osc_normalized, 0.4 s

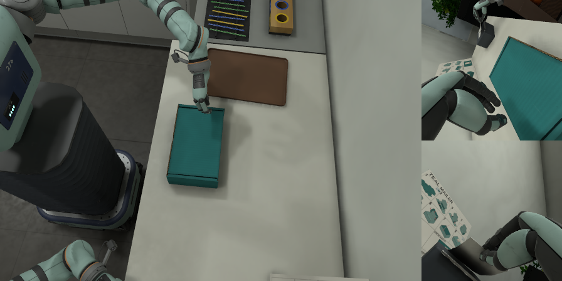R 483 -458 111, 78 -44 -44, 38 -22 90, 0, tips 12 34 104, 16 42 105, 3 44 104. L 590 90 152, 34 -7 -94, -2 100 -8, 13, tips 13 -26 104, 17 -52 105, 3 -52 106. Base. Camera 627 -389 941, -2 42 -91, 99 10 3

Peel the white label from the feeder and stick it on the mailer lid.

[0.111, -0.057, 0.342, 0.014, 0.031, 0.000, 1.00, 0.000, 0.000, 0.000, 0.000, 0.000, 0.000, 0.000, 0.000, 0.000, 0.000, 0.000, 0.000, 0.000, 0.000, 0.000, 0.67, 0.000, 0.000, 0.000, 0.000, 0.000, 0.000, 0.000, 0.000, 0.000, 0.000, 0.000, 0.000]
